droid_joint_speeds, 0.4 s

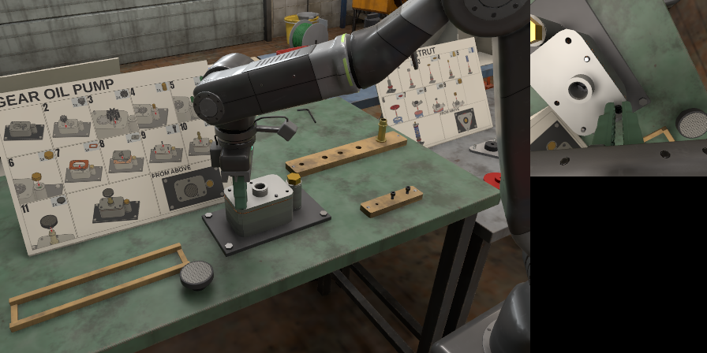R joints -44 34 75 0 71 165, 481 316 930, 0 0 -100, -85 52 0, 8. Torso joints 352. Camera -122 593 1401, 74 -40 -54, -49 -87 -3

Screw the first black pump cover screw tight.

[0.00, 0.00, 0.00, 0.00, 0.00, 0.00, 0.81, 0.000]
